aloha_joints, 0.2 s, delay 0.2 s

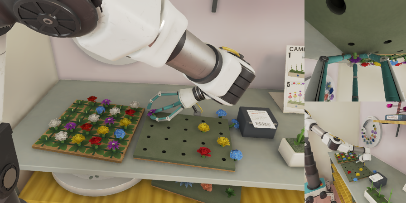R joints 42 42 -50 51 121 -72 -159, 596 -262 39, 14 83 -54, -80 42 44, 33, tips 0 -23 199, 20 11 199, -19 11 199. Torso joints 461. Base. Camera -250 -329 604, 85 7 -52, 9 -100 1
[0.731, 0.741, -0.865, 0.899, 2.118, -1.250, -2.767, 0.19, 0.000, -0.023, 0.199, 0.020, 0.011, 0.199, -0.019, 0.011, 0.199, 0.461, 0.000, 0.000, 0.000]

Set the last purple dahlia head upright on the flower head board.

[0.730, 0.750, -0.864, 0.915, 2.119, -1.248, -2.757, 0.24, 0.000, -0.029, 0.199, 0.025, 0.014, 0.199, -0.024, 0.014, 0.199, 0.461, 0.000, 0.000, 0.000]
